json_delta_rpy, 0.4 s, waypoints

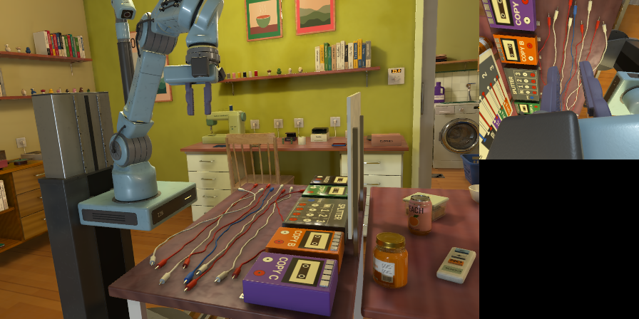R 522 -325 366, 2 -14 -99, -95 -30 2, 23. Base. Camera 853 -972 392, -37 91 -19, 93 36 -7

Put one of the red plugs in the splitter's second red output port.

{"arm": {"position": {"x": 51.3, "y": 6.2, "z": 8.6}, "rotation": {"roll": -1.3, "pitch": -1.2, "yaw": -13.2}}}
